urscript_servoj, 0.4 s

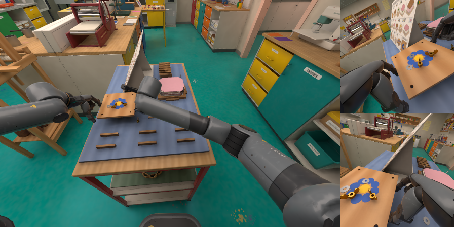R joints 57 14 -57 85 27 -70 85, 621 162 67, -2 42 -91, 100 -4 -4, 39, tips 14 8 124, 27 83 126, 6 44 71, -13 40 64. L joints 54 101 -74 120 67 -33 59, 561 355 66, -1 -20 -98, -99 -10 3, 50, tips 17 -2 123, 28 -92 125, 6 -44 75, -13 -40 67. Torso joints 566. Base. Head 0 47. Camera 130 0 521, 68 -1 -73, -1 -100 0
servoj([1.0018, 0.2379, -0.9995, 1.4859, 0.4751, -1.2148, 1.4866]) # right
rq_move(153) # right
set_thumb([0.014, 0.008, 0.124]) # right
set_index([0.027, 0.083, 0.126]) # right
set_middle([0.006, 0.044, 0.071]) # right
set_ring([-0.013, 0.040, 0.064]) # right
servoj([0.9475, 1.7600, -1.2878, 2.0964, 1.1624, -0.5798, 1.0361]) # left
rq_move(123) # left
set_thumb([0.017, -0.002, 0.123]) # left
set_index([0.028, -0.092, 0.125]) # left
set_middle([0.006, -0.044, 0.075]) # left
set_ring([-0.013, -0.040, 0.067]) # left
set_torso([0.566])
set_base([0.000, 0.000, 0.0000])
set_head([-0.0085, 0.8189])

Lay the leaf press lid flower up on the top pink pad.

servoj([0.9634, 0.3860, -0.9299, 1.6624, 0.5389, -1.2811, 1.4479]) # right
rq_move(135) # right
set_thumb([0.017, 0.005, 0.124]) # right
set_index([0.027, 0.089, 0.126]) # right
set_middle([0.006, 0.044, 0.068]) # right
set_ring([-0.013, 0.041, 0.061]) # right
servoj([0.9991, 1.7145, -1.2331, 2.1872, 1.1122, -0.7128, 1.1508]) # left
set_index([0.028, -0.092, 0.126]) # left
set_base([0.000, 0.000, 0.0001])
set_head([-0.0061, 0.8186])
